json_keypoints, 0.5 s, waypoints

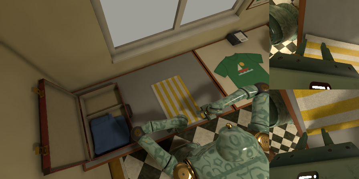R 386 -148 32, -1 -1 -100, 100 1 -1, 46. L 386 102 34, 0 0 -100, 100 0 0, 46. Base. Camera 324 379 1110, 41 -8 -91, -34 -94 -7
{"right": {"points": [386.8, -147.8, 151.9, 353.0, -148.8, 32.1, 419.2, -148.2, 31.7]}, "left": {"points": [385.8, 102.1, 153.5, 419.0, 102.5, 33.5, 352.6, 102.3, 33.5]}, "base": [0.0, 0.0, 0.000]}

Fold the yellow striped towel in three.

{"right": {"points": [386.7, -147.9, 131.4, 353.6, -149.3, 11.3, 419.9, -148.1, 11.4]}, "left": {"points": [386.9, 100.6, 132.0, 420.2, 100.8, 12.0, 353.8, 100.6, 11.9]}, "base": [-0.1, -0.1, 0.000]}
